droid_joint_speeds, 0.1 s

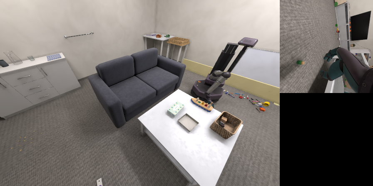R joints -16 64 -19 102 -60 -54 -21, 570 116 237, 57 0 -82, 0 100 0, 41, tips 15 19 124, 23 75 126, 6 75 125, -10 40 66, -22 39 60. Torso joints 175. Base. Camera 2005 -128 1475, -57 -48 -67, -62 78 -3

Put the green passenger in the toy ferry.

[0.11, 0.68, 0.07, -0.65, -0.13, -0.10, -0.14, 0.57, 0.000, 0.000, 0.000, 0.000, 0.000, 0.000, 0.000, 0.000, 0.000, 0.000, 0.000, 0.000, 0.000, 0.000, 0.000, 0.000, 0.000, 0.000, 0.00]
